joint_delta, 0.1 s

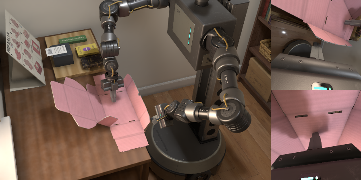R joints 87 1 -107 82 -57 0 76, 518 50 797, 3 26 -97, -100 -8 -5, 0. L joints 84 71 -124 132 -20 -15 -45, 376 258 808, 29 -57 -77, 0 -81 59, 0. Torso joints 685. Base. Camera 871 1309 2096, -26 -68 -69, -94 34 2

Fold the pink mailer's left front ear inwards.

R492498494490504501493501 L500507501491496514495501 B500500500
